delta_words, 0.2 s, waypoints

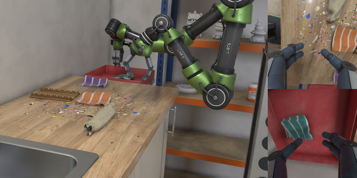R -70 338 1804, 6 98 19, -29 20 -94, 48, tips 0 -33 146, 12 32 147, -12 32 147. L 27 288 1251, -10 99 3, -98 -10 16, 42, tips 0 30 145, 12 -29 147, -12 -29 147. Base. Camera 1330, 1 27 96, 100 -5 0

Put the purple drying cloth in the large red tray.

R right 0 tipaway 0 close 1t500500500i500500500m500500500 L away 1 tipaway 0 close 1i500500500m500500500 B501502500
